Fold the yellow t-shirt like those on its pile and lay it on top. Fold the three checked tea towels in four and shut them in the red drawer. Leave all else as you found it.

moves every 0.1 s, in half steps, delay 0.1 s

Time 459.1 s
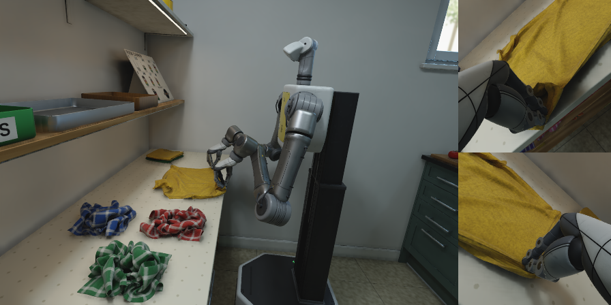C515 R482620605497600500400497491000t518550634i527555636m504551636r488552632e578603651 L499618532507600500598493482000t517458635i526448635m507447636r488449632e544607453

Rt505535480 Lt506458478
Rt504535480 Lt506458478
R502496499t504535480 L502496499t506458478
R504490500t505535480 L502486499t506458478
R504482500t505535480 L501474497501500502500t506458478
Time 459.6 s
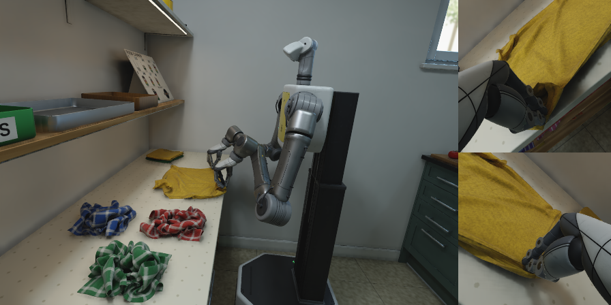C515 R482621605497600500400497491000t518550634i527555636m504551636r488552632e578603651 L499618532507600501598493482000t517458635i526448635m507447636r488449632e544607453

R504474500t504535480 L497462497500500504500t506458478
R505470502t504535480 L492454497t506458478
R505470502t505535480 L488452499499500503500t506458478
R503470501500502500500t505535480 L485454500500500504500t506458478e497512546
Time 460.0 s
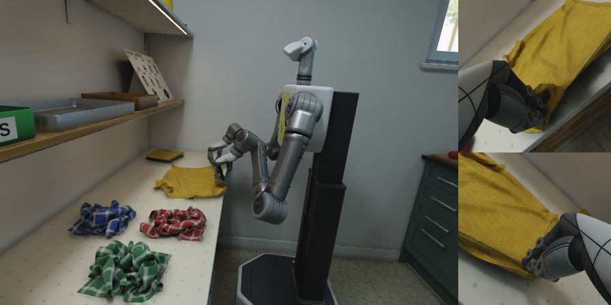C515 R483616605497600500400497491000t518550634i527555636m504551636r488552632e577602652 L498611531505600501598495482000t517458635i526447635m507447636r488449632e541607456

R496472500t505535480 L478458501500502504500t506458478e516522565
R491474500t505535480 L474462501500502504500t506458478e564540620
R480476500t505535480 L464468499t506458478e561534630
R472478502t505535480 L457474498497498503500t506458478e523512599
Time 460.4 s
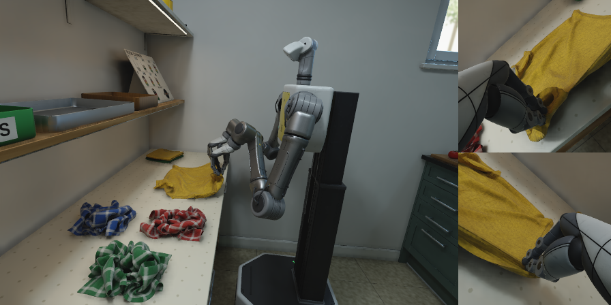C515 R482610605497600500400497492000t518550634i527555636m504551636r488552632e573602652 L492601531503600501598498481000t517458635i526447635m507447636r488449632e545612472

R467484500t505535480 L451478498498498505500t506458478e484498551
R468490497t505535480 L448486497t506458478
R468496497t505535480 L448496497500500504500t506458478
R469500499t505535480 L451502498501500506500t506458478
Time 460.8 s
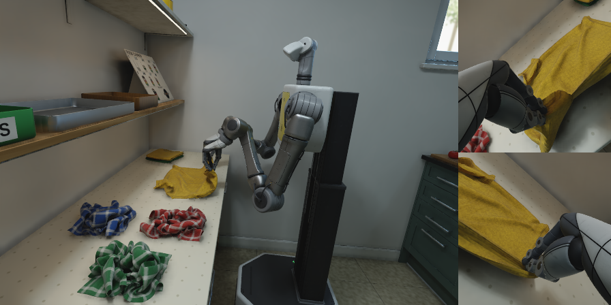C515 R475607606497600500400497492000t518550634i527555636m504551636r488552632e564601652 L482597531501600501598499482000t517458635i526447635m507447636r488449632e544612486

R470506501t505535480 L452510500t506458478e473492475
R467508500t505535480 L451514498500500504500t506458478e465488457
R466512498t505535480 L451518498500500504500t506458478e463486447
R471514498t505535480 L453522497500500504500t506458478e465484448
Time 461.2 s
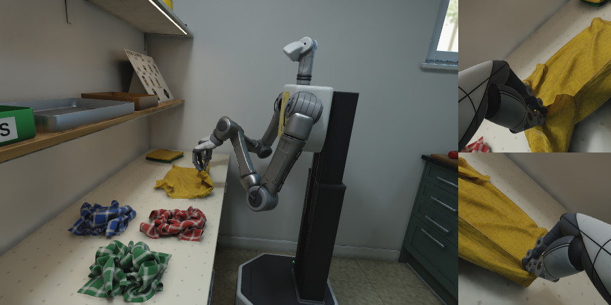C515 R468608606497600500400497492000t518550634i527555636m504551636r488552632e559600651 L471599532499600500598501482000t517458635i526448635m507447636r488449632e538610481

R473516499501500502500t505535480 L457524498t506458478e476488462
R476516500t505535480 L460526499t506458478e488494479
R478518499t504535480 L462530500t506458478e497498488
R478522499t505535480 L464534499t506458478e499498489
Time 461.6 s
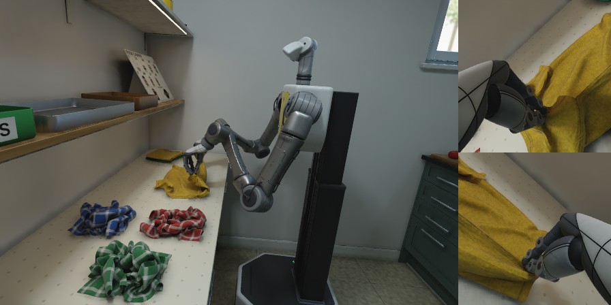C515 R461612606497600500400497492000t518550634i527555636m504551636r488552632e556600650 L460605531498600500598502482000t517458635i526448635m507447636r488449632e532607474

R479522498t505535480 L468536497t506458478e499500489
R484520499t505535480 L473534499t506458478e502500490
R488516499t505535480 L482526499t506458478e504502494
R494512501t505535480 L488518499t506458478e505502496
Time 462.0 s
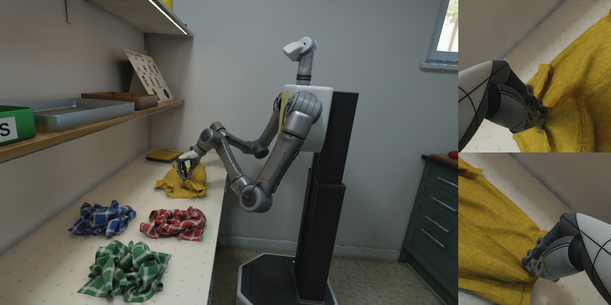C515 R456617606497600500400497492000t518550634i527555636m504551636r488552632e554600648 L453612532498600500598502481000t517458635i526448635m507447636r488449632e531607473

Rt505535480 L495510498t506458478e503502497
R502500499t505535480 Lt506458478e501500497
Rt505535480 L502500499501500502500t506458478
Rt505535480 Lt506458478
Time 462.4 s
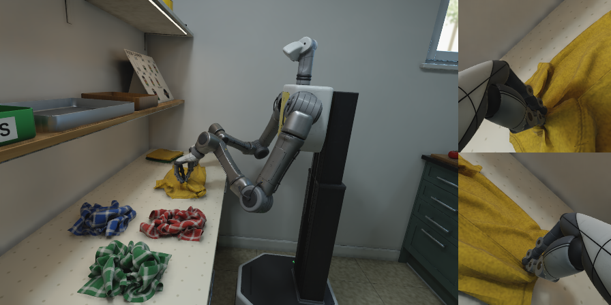C515 R455619606496600500400496492000t518550634i527555636m504551636r488552632e554600648 L451615531497600500598503481000t517458635i526448635m507447636r488449632e532607472

Rt505535480 Lt506458478
Rt505535480 Lt506458478
Rt505535480 Lt506458478
R500500500t505535480 L499500498t506458478
R499502498t505535480 L495504498t506458478
R497504499t505535480 L490510498500498500500t506458478
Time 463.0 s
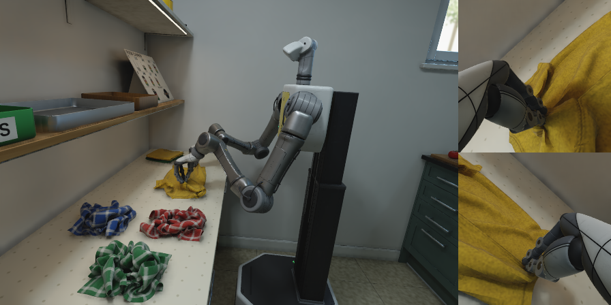C515 R455619606496600500400496492000t518550634i527555636m504551636r488552632e554600648 L451615532497600500598504481000t517458635i526448635m507447636r488449632e532607472

R497506499t505535480 L488514499t506458478
R497506499t505535480 L488512499t506458478
R497506499t505535480 L488510499501500502500t506458478
R497504499t505535480 L490510498t506458478
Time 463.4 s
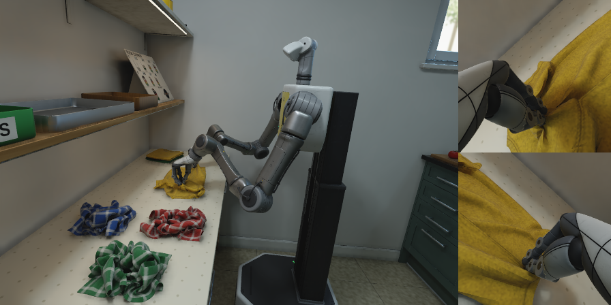C515 R454621606497600500400497492000t518550634i527555636m504551636r488552632e554601647 L448618531497600500598503482000t517458635i526448635m507447636r488449632e532607472

R499502498t505535480 L495506498t506458478
R502500499t505535480 Lt506458478
Rt505535480 Lt506458478
Rt505535480 Lt506458478
Rt505535480 Lt506458478
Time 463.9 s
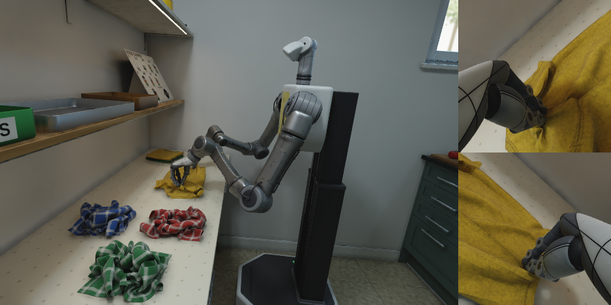C515 R454622606496600500400496492000t518550634i527555636m504551636r488552632e554601647 L446619531496600501598504482000t517458635i526448635m507447636r488449632e531607472

Rt504535480i491476488 Lt506458478
Rt503529484i493480490m501492494r500503500 Lt505464482i494517492m499509494r500497500
Rt499506495i497496497m501508499r500508500 Lt501487493i498499498m500493498r500488501
Rt496481501i500517501m502520500r500521501 Lt498511498i500481500m500482500r500478500
Rt496474502i499521501m501522502r500523501 Lt497520499i500477500m499480500r500477500
Rt495469502i499521499m501518500r500515499 Lt496525501i499477499m499484500
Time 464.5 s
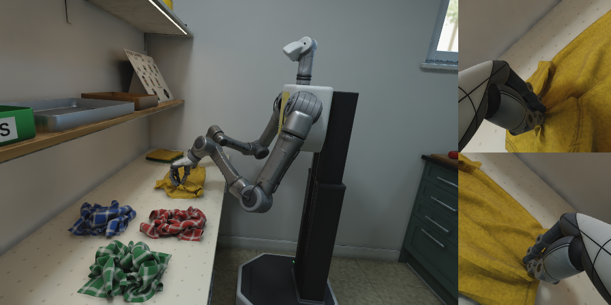C515 R454622606496600500400496492000t518549632i527561636m505559635r488561632e554601647 L447619531496600501598504482000t518456633i526441635m507440635r488437632e532607472

Rt497485500i498510498m500511499r500509499 Lt498513501i499489500m500489500r500492499
Rt499495499m500505499 Lt499503500m500495500
Rt500501500i499499500m500502500 Li500501500
Lt500499500i500501500
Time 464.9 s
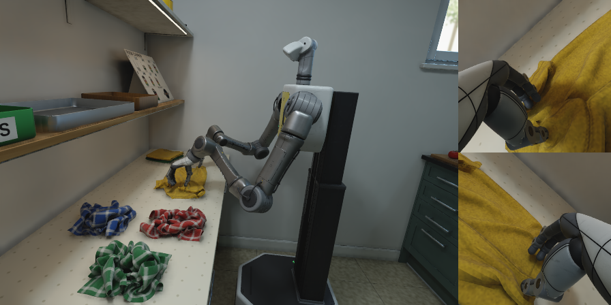C515 R454622606496600500400496492041t514522634i525579635m506579635r488579631e554601647 L446619531496600501598504482041t514478634i525420635m507422635r488421631e532607472

hold
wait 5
R501476497500496500500 L500478500
R497456499 L497458499
R491450500500494500500 L491452500502500499500
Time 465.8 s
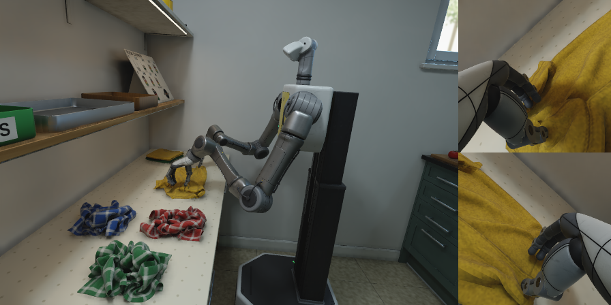C515 R454620606496600500400496491040t514523634i525579636m506579635r488579632e554600648 L446618531496600501598504482040t514478634i525421635m506422635r488420631e531607472

R482454499500492500500 L481458502
R452468502500494500500 L458474504
R425484504500494500500 L433488506
R409492504500494500500 L417494507
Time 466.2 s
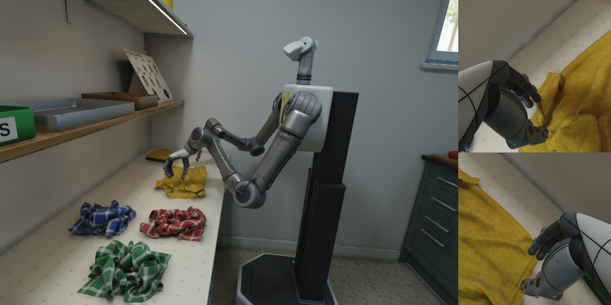C515 R448611606496600500401496486040t514523634i525579636m506579635r488579632e545596649 L441610532497600501598503482040t514478634i525421635m506422635r488420631e524603475

R408496505498494501500 L417500507e441466511
R427510505 L433514506
R449524504 L452530504
R468528502 L471534504
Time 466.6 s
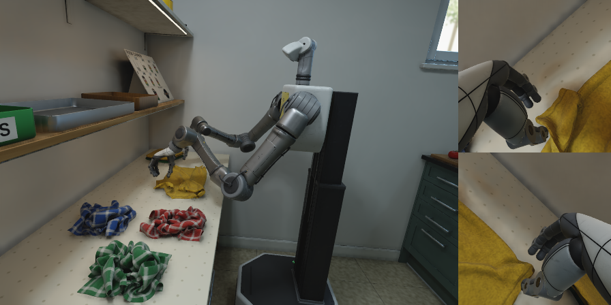C515 R429612607498600499402498482040t514523634i525579636m506579635r488579632e532590647 L424611534498600501598502482040t514478634i525421635m506422635r488420631e512597478

R480526500 L481530502
R491516500 L491518500
hold
R502498499501500502500
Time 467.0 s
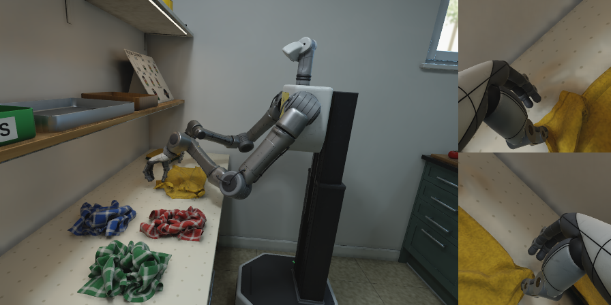C515 R424617608497600499402497482040t514523634i525579636m506579635r488579632e529590644 L419617535497600501598503482040t514478634i525421635m506422635r488420631e511597479

hold
R504500498
R503504497 L502502499
R502506495 L503508501
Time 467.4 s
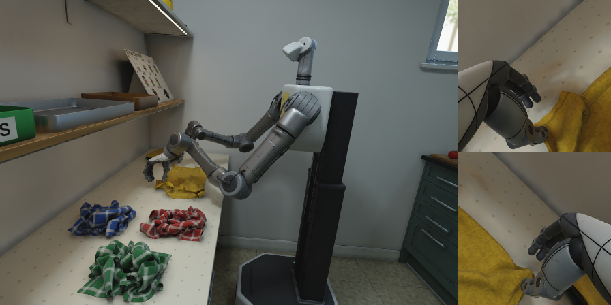C515 R424618608496600499402496482040t514523634i525579636m506579635r488579632e530590644 L419618534497600501598504482040t514478634i525421635m506422635r488420631e512597479

R500508496 L503510501
R502510495 L501510502498500501500
R502510495503502501500 L501510502
R502510495 L503508501
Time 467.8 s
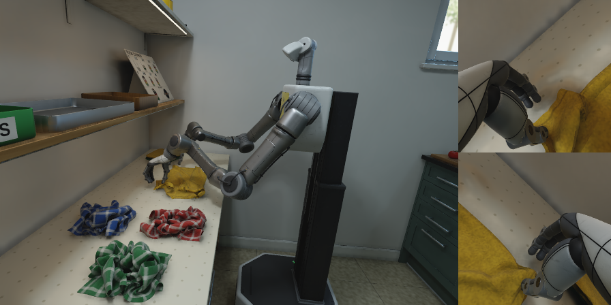C515 R424620607496600499402496482040t514523634i525579636m506579635r488579632e530591644 L419620535497600501598504482040t514478634i525421635m506422635r488420631e512597479

R503504497500500500500
hold
R502498499
hold
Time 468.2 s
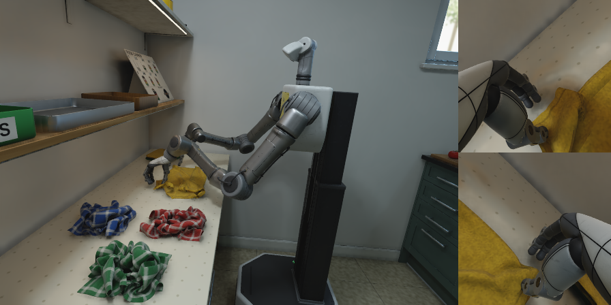C515 R424621606496600500402496483040t514523634i525579636m506579635r488579632e530592643 L419621535496600500598504482040t514478634i525421635m506422635r488420631e513597479

L502500499
R502506499 L502508499
R500516500 L502514499
R500518500 L502516499
R501514497 L502514499
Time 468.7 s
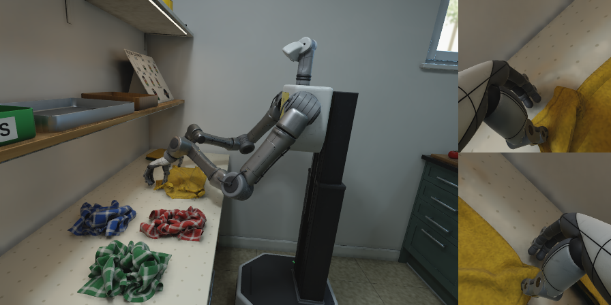C515 R424623607497600500402497483040t514523634i525579636m506579635r488579632e531592642 L419623535496600500598504482040t514478634i525421635m506422635r488420631e513598479

R502508499 L502510499
R502504499 L502504499
R502506499 L500504500
hold
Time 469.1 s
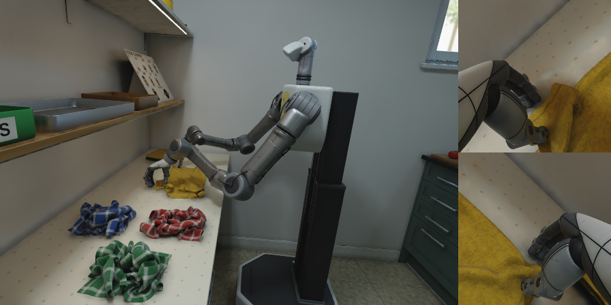C515 R424625607496600500402496483040t514523634i525579636m506579635r488579632e531593642 L419625535496600500598504482040t514477634i525421635m506422635r488420631e514598479

R502504499
hold
hold
Rt501503500i500496500m500497500r500496500 Lt500497500i500503500m500504500r500503500
Rt501507500i500492500m500493500r500493500 Lt501494500i500506500m500507500r500506500
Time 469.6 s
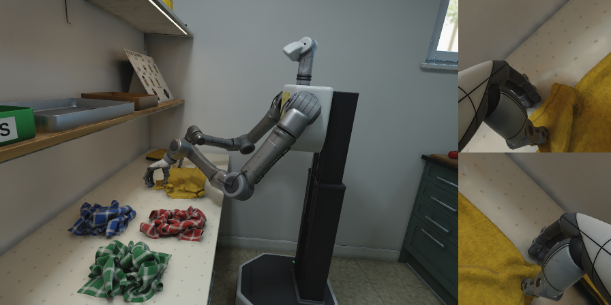C515 R424625607497600500402497483040t514523634i525579636m506579635r488579632e531592642 L419625535497600500598503482040t514478634i525421635m506422635r488420631e514598480

R502502499t502510500i500489500m500491500r500490500 Lt501491500i500509500m500510500r500509500
Rt502512500i500489500m500490500r500489500 Lt502489500i500510500m500511500r500510500
Rt500499500i500494500m500489500r500494500 Lt501492500i500511500m500505500r500511500
Ri500494499m500495500r500494500 Lt500502500i500505500m500505500r500504500
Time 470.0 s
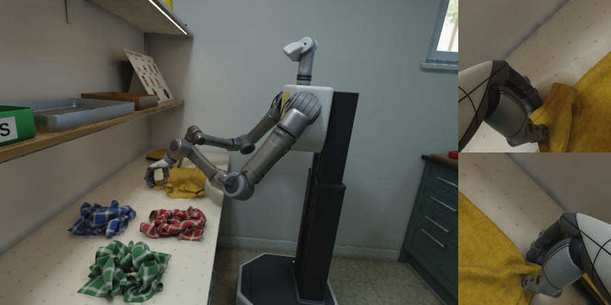C515 R424625607497600500402497483024t515528635i525567636m506570635r488569632e531593642 L419625535497600500598503482026t515474634i525430635m506432636r488430631e514598480

Rt500499500i500498500r500496500 Li500505500m500504500r500504500
Rt502517496i499492497m500499498r500494500 Lt502483496i499506498m500505498r500505500
R502504499t503532490i498485494m500494497 L502502499t504468490i498513494m500507496
Rt505541483i497480491m500490496 Lt505457483i497518491m500510495r500504500
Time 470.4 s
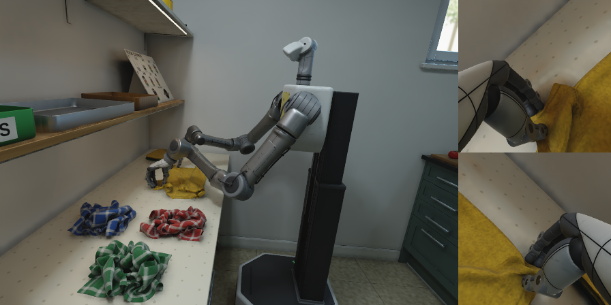C515 R424625606497600500402497483017t515529634i525561635m506564635r488562632e531593642 L419625535497600500598503482018t515473634i525439635m506438635r488437631e514598480

Rt503528487r500498500 L501500497t503471486r500503500
Rt502526487m500494498r500497500 L504500498t502475488i498515494
R502502499t502524489i497485494r500497500 L502502499t502476489m499506498r500503500
R502504499t502520491i497486495m499496499r500496500 Lt502479490i498515494r500503500
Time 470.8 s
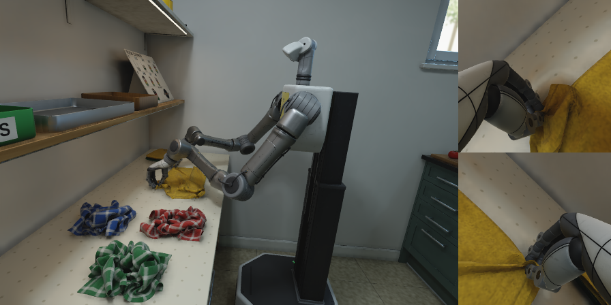C515 R424626606496600500402497483000t518544631i525557634m507557632r488559632e531593642 L419626535496600500598504482000t518456631i524442633m507443633r488442631e514598480

R502504499t501516494i497488496 L502502499t501482493i498513496m499506499r500503500
R502506499t500511496i496490497m500497500r500497500 Lt500487495i498511497m500504499r500503500
R502506499t500507498i497493498m500499500 L502504499t500491498i499508498m500503500
Rt500504500i498494499m500500501r500498499 Lt500494499i499506499r500502500
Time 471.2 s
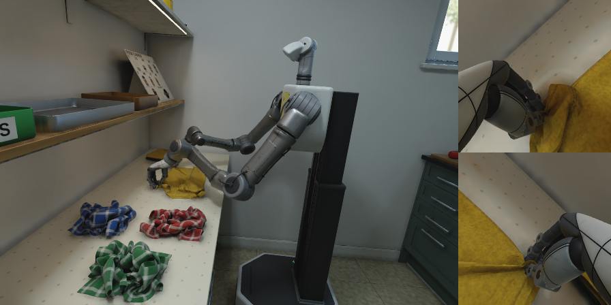C515 R424626606496600500402496483000t518544632i525557635m506556633r488554632e531593642 L419626535496600501598504482000t518456632i525442635m506444634r488446631e514598480

Rt499502500i499496499 Lt500497500i499505499m500502500
Rt499500501r500499500 Lt499499500i499504499r500502500
Rr500499500 Lt499500500
Rt500507497i499492497m500498499 Lt500492497i499508497m500504498
Rt502520492i497485494m500494498 Lt502479491i497515494m500508497
Rt504532483i495478489m500490495 Lt504468483i496521490m499511495
Rt504532483 Lt504468483
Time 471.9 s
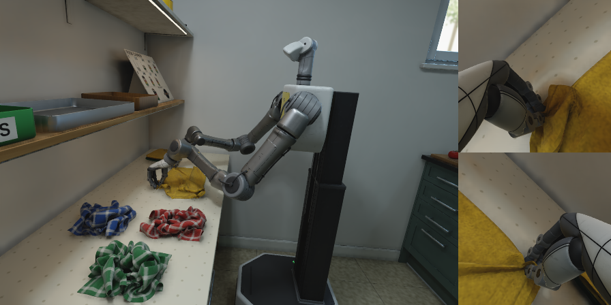C515 R423626606496600500402496483000t518544632i525556635m506556634r488552631e531593642 L419626535496600501598504482000t517457633i525443635m506444635r488448631e514598480

Rt504532483i495478489 Lt504467483i496522489m499511494
Rt504532483m499491495 Lt504468483
Rt504532483i495477489m499490495 Lt504468483
Rt504532483i495477489 Lt504468483
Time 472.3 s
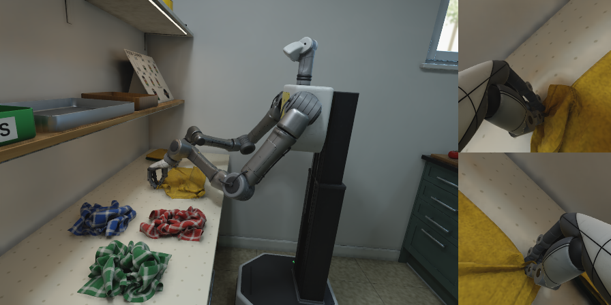C515 R424626606496600500402496483000t518545632i525557635m506556634r488552631e531593642 L419625535496600501598504482000t518455632i525443636m504447634r488448631e514598480

Rt504532483 Lt504468483
Rt504533483i495476489 Lt504468483
Rt504533483 Lt504468483i495523489
Rt504533482m500490495 Lt504468483
Rt504534482 L500504500t504468483
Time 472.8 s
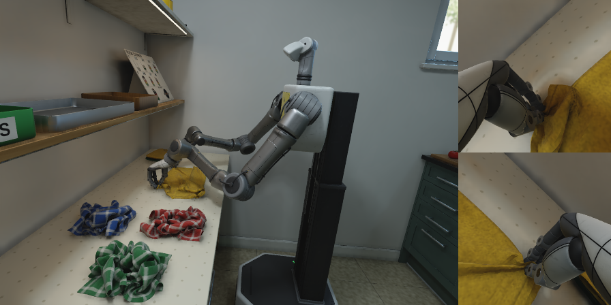C515 R423625606496600500402496483000t518544633i525556636m506555634r488552631e531593642 L419625535496600501598504482000t518455632i525443636m504448634r488449631e514598480

R503504501t504534482i494476488 L502496499t504468483m502509495e492492493
R503498501t504535482 L502488499t504468483e488490488
R504492498t504535482 L502478499t504468483e488490492
R504484498t504534482 L504468498t504468483i493524489m499510495
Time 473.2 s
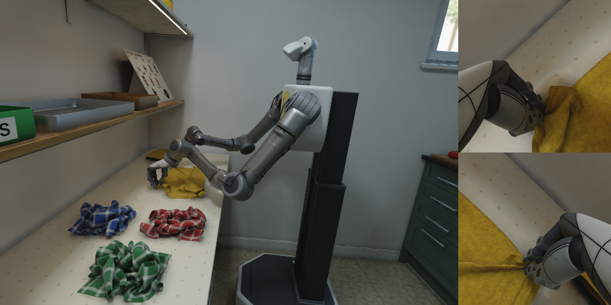C515 R423625607496600500402496483000t518544633i526556636m507554634r488552631e531593642 L419625535496600500598504482000t518454632i526443636m507447634r488449631e513597478

R504480500t504535482m498489495 L505462498t504468483
R504480500t504535482 L507462497t504467483m498511495
R504480500t504535482 L510464498t504467482m498511494
R504482500t504535481 L513466499t504467482i493524488
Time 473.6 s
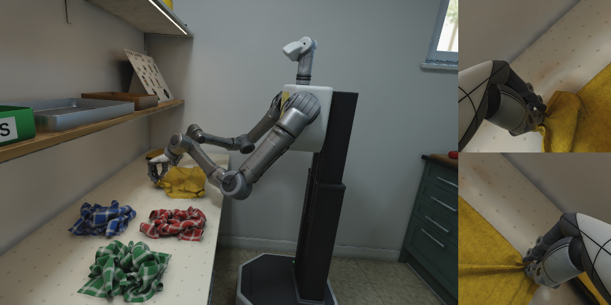C515 R424622607496600500402496483000t518544633i526556636m505554635r488552631e531592643 L420618535496600500598504482000t518454633i527443636m506447635r488449631e511596477

R504484498t504535481 L513470499t504467482
R504488498t504535481 L512476497t504467482
R502490499t504534481 L512482497t504467482m503509495
R503494501t504534481 L508488499t504468482
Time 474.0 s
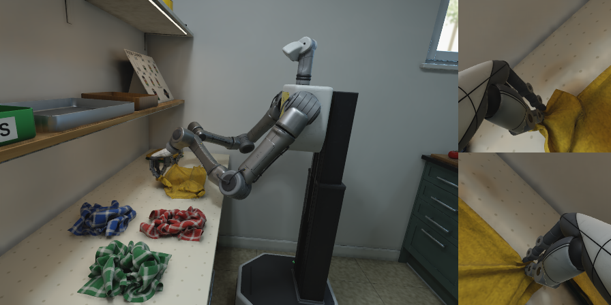C515 R424619607496600500402496483000t518545633i526556636m504553635r488552631e530591643 L422611535496600500598504482000t518453633i526442637m503449634r488449631e511596477

Rt504535481 Lt504468482
R502498499t504535481 Lt504468482m499511494
Rt504534481 Lt504468483i494526488
Rt504534481 Lt504468483
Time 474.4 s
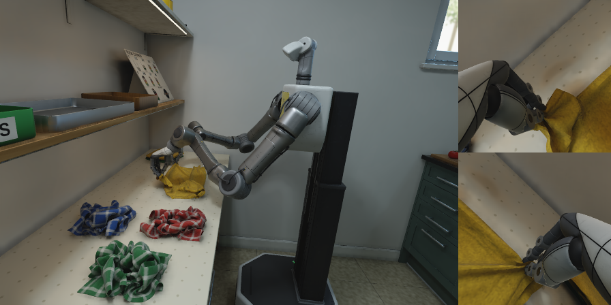C515 R424618607496600500402496483000t518545633i526556636m504553635r488552631e530591644 L423610535496600500598504482000t518453632i525442637m507447635r488449631e511596477

Rt504534481 L504498498t504467482
Rt504535481 Lt504467482
Rt504534481 Lt504467481i493527487m499512493
R504494498t504534481 L502494499t504467481
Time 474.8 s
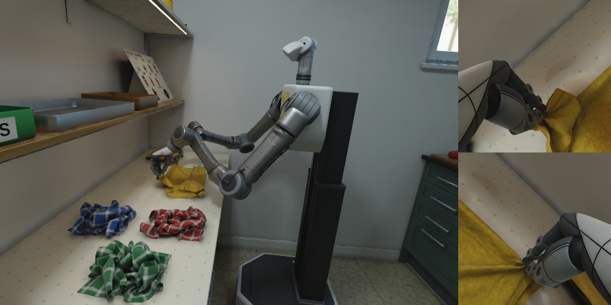C515 R424618607496600500402496483000t518545633i526556636m504553635r488552631e530591644 L423610535496600500598504482000t518453633i526442637m506447635r488449631e511596477

R504488498t504534481 L505484498t504467481
R503480501t504534481 L510474498t504467482
R505474502t504534481 L514466496t504467482
R507472501t504534481 L520466495t504467482
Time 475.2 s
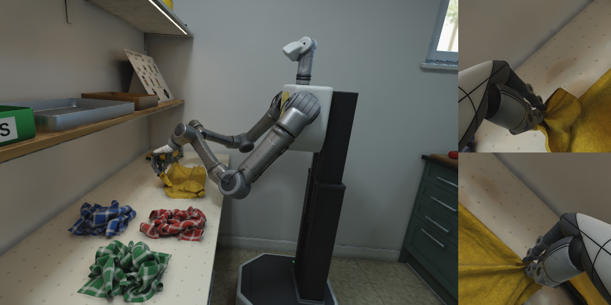C515 R425616607496600500402496483000t518545633i526556636m504553635r488552631e530591644 L424606534496600500598504482000t518453633i527443637m504448635r488449631e510595477

R509476500t504534481 L524474496t504467482i492526488
R512480501t504534481 L531484497t504467482
R521486502t504534481 L538494496t504467482
R529490500t504534481 L544500495t504466482
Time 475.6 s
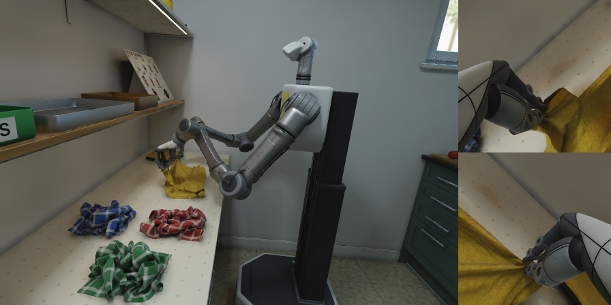C515 R427611608496600500402496483000t518545633i526556636m504553635r488552631e530590646 L430602534496600501598504482000t518454633i527443636m504448635r488449631e511596477

R532492498t504534481 L547502496t504466482
R532496498t504534481 L545504497t504466482e520512491
R529502500t504534481 L541510499t504466482
R526508499t504534481 L537514499t504466481
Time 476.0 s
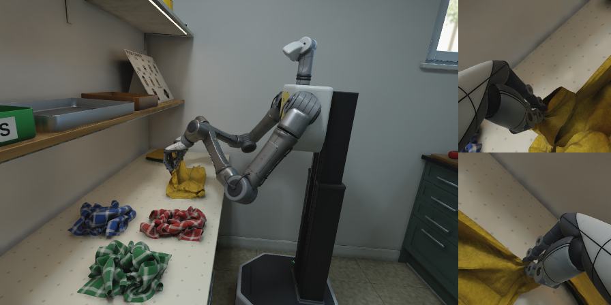C515 R433610608496600500402496483000t518545633i526556636m504553635r488552631e534591647 L439603533496600500598504482000t518453633i527443637m504448635r488449631e517600475

R525514497t504534481 L534522498t504466481m501512494
R523520498t504534481 L532526498t504466481
R520522500t504534481 L530528497t504466481
R517520499t504534481 L523524496t504466481i492526487
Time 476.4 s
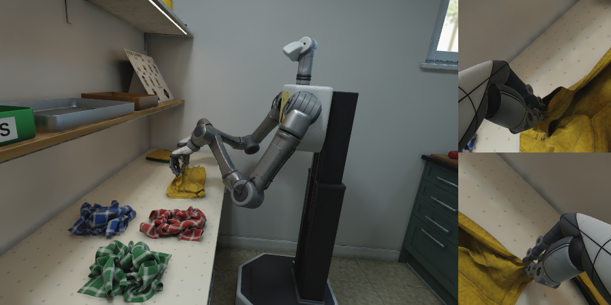C515 R438614608496600500402496483000t518545633i526556636m504553635r488552631e539594648 L446608533496600500598504482000t518453633i527443636m508447636r488449631e523603473

R513516499t504534481 L514520498t504465481
R508510499t504534481 L511512499t504465481
Rt504534481 Lt504465481m496514492
Rt504534481 Lt504465481
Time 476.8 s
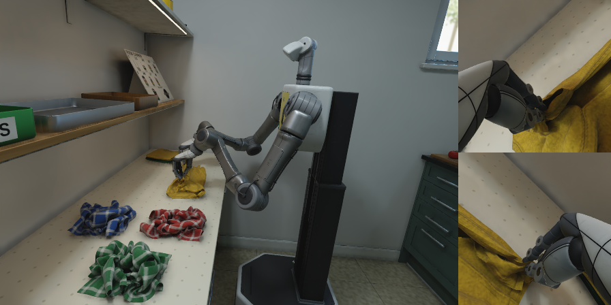C515 R440617608496600500402496483000t518545633i526556636m504553635r488552631e542595648 L449612533496600500598504482000t518453633i527443637m509447637r488449631e527605472

Rt504534481 Lt504465481
R502498499t504534481 Lt504466481
Rt504534481 L501500497t504466481i492527487
Rt504534481 Lt504466481
Rt504534481 Lt504466481
Rt504534481 Lt504466481
Rt504534481 Lt504466481
Rt504534481 Lt504466481
Rt504534481 Lt504466481
Rt504534481 Lt504466481
Rt504534481 Lt504466481
Rt504534481 Lt504466481
Rt504534481 Lt504466481
Rt504534481 Lt504466481
Rt504534481 Lt504466481
Rt504534481 Lt504466481
Rt504534481 Lt504466481
Rt504534481 Lt504466481
Rt504534481 Lt504466481
Rt504534481 Lt504466481
Rt504534481 Lt504466481
Rt504534481 Lt504466481
Rt504534481 Lt504466481
Rt504534481 Lt504466481
Rt504534481 Lt504466481
Rt504534481 Lt504466481
Rt504534481 Lt504466481
Rt504534481 Lt504466481
Rt504534481 Lt504466481
Rt504534481 Lt504466481
Rt504534481 Lt504466481
Rt504534481 Lt504466481
Rt504534481 Lt504466481
Rt504534481 Lt504466481
Rt504534481 Lt504466481
Rt504534481 Lt504466481
Rt504534481 Lt504466481
Rt504534481 Lt504466481
Rt504534481 Lt504466481
Rt504534481 Lt504466481
Rt504534481 Lt504466481
Rt504534481 Lt504466481
Rt504534481 Lt504466481
Rt504534481 Lt504466481
R502500499t504534481 L502500499t504466481
R500504500t504534481 L504506498t504466481
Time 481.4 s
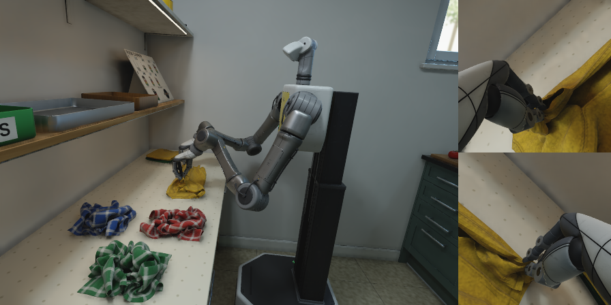C515 R440618608496600500402496483000t518545633i526556636m504553635r488552631e542595648 L449612533496600500598504482000t518453633i527443637m508446637r488449631e528605472

R497510499t504534481 L505512498t504466481
R497512499t504534481 L505518498t504466481
R497514499t504534481 L506520499t504466481
R498514501t504534481 L506518499t504466481
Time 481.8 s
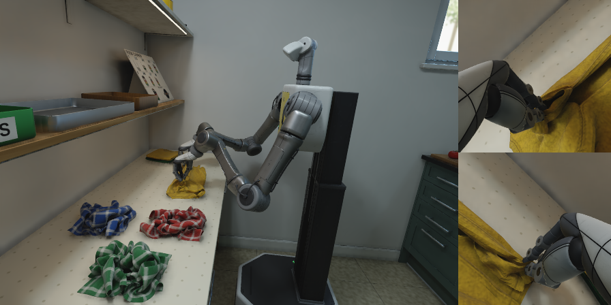C515 R440620608496600500402496483000t518545633i526556636m504553635r488552631e543596648 L449614533496600500598504482000t518453633i527443637m508446637r488449631e529606472

R498510501t504534481 L505512498t504466481
R497506499t504534481 L504508498t504466481
R499504498t504534481 L504504498t504466481
Rt504534481 L502502499t504466481
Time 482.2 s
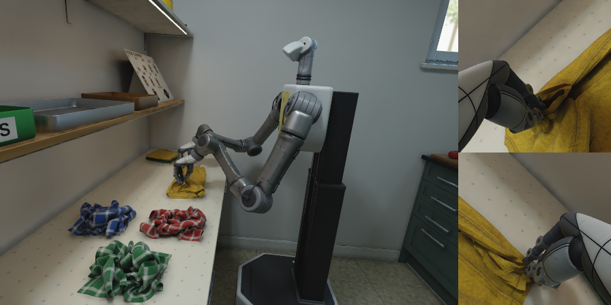C515 R439622608496600500402496483000t518545633i526556636m504553635r488552631e543596647 L450618533496600500598504482000t518453633i527443637m508446637r488449631e531607471

Rt504534481 Lt504466481
Rt504534481 Lt504466481
Rt504534481 Lt504466481
Rt504531484i493478490m502492495r500501501 Lt504469483i493524488m498512492r500498500
Rt501514493i497493496m502503498r500510501 Lt500488493i497506497m499499497r500490501
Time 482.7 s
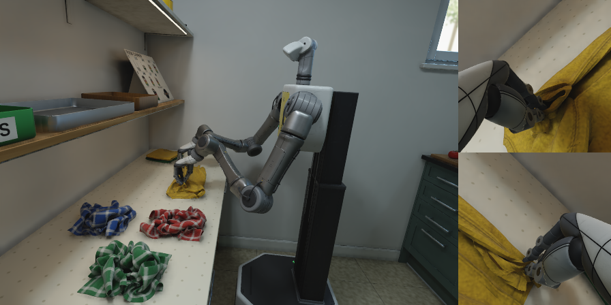C515 R439623608496600500402496483000t518545633i526556636m504553635r488552631e543596647 L450618533496600500598504482000t518453633i527443637m508446637r488449631e532607471

Rt498490500i500512499m502513500r500518501 Lt497512500i499489500m498484500r500483501
Rt497480501i499515499m500518501r500521500 Lt496523502i500483499m498484499r500481500
Rt496477502i498520499m500518501 Lt495526502i499483498m498484498
Rt498486501i499513500m500512501r500509499 Lt497515501m499489499r500490499
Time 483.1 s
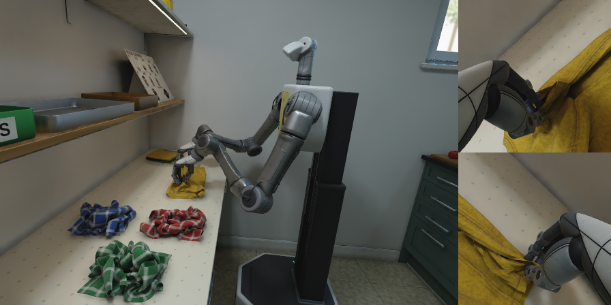C515 R439623608496600500402496483011t516537633i526565635m507565635r488569632e543596647 L450618533496600500598504482012t517462633i526434636m507433636r488433632e532607471

Rt499496500i499506500 Lt499504500i499496500m499494500
hold
Ri500499500
Li500501500
